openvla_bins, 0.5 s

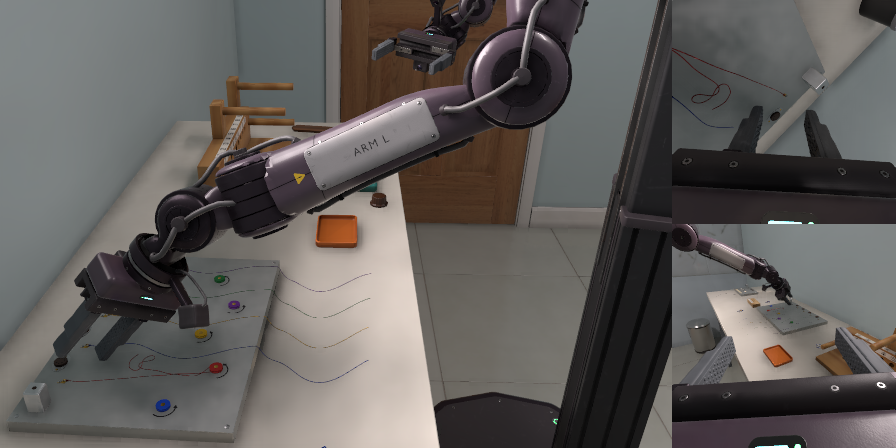R 131 -312 1184, -52 47 -72, -85 -33 40, 110. L -291 142 723, -66 72 23, -54 -24 -81, 45. Base. Camera 1327, 0 -88 -48

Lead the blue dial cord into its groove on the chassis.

128 128 128 128 128 128 255 135 116 124 109 151 136 153 128 128 128
